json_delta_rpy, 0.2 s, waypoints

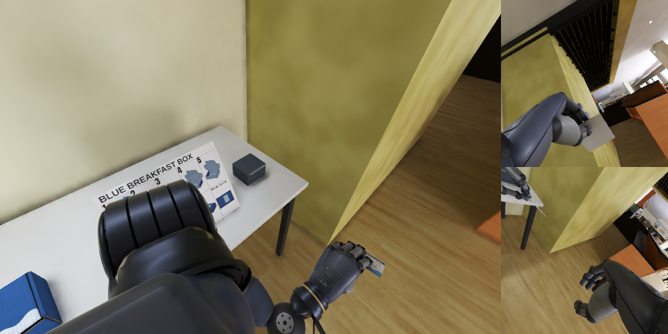R 439 -220 287, 5 0 -100, 82 57 4, 29, tips 15 25 124, 21 69 125, 4 69 125, -13 70 122, -27 72 109. L 418 119 261, 90 0 -44, -44 -17 -88, 0, tips 16 -41 124, 22 -51 124, 4 -51 124, -12 -51 121, -28 -51 109. Base. Head 60 43. Camera 93 72 746, 37 63 -68, 86 -51 0

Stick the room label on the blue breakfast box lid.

{"right": {"position": {"x": -0.8, "y": 0.0, "z": 0.4}, "rotation": {"roll": 0.0, "pitch": -0.1, "yaw": 0.0}, "thumb": {"thumb_x": 0.1, "thumb_y": -0.3, "thumb_z": 0.1}, "index": {"index_x": 0.0, "index_y": 0.5, "index_z": -0.2}, "middle": {"middle_x": 0.0, "middle_y": 0.2, "middle_z": 0.1}, "ring": {"ring_x": 0.0, "ring_y": -0.1, "ring_z": 0.0}, "little": {"little_x": 0.0, "little_y": -0.2, "little_z": 0.0}}, "left": {"position": {"x": -0.8, "y": -0.1, "z": 0.5}, "rotation": {"roll": 0.0, "pitch": -0.1, "yaw": 0.0}, "thumb": {"thumb_x": 0.6, "thumb_y": -14.3, "thumb_z": -5.2}, "index": {"index_x": -2.3, "index_y": 9.7, "index_z": -4.6}, "middle": {"middle_x": 0.6, "middle_y": 4.9, "middle_z": -2.5}, "ring": {"ring_x": -0.2, "ring_y": 0.6, "ring_z": 0.2}, "little": {"little_x": 0.1, "little_y": 0.0, "little_z": 0.0}}, "base": {"forward": -47.7, "left": 0.0, "turn_left": 0.0}}
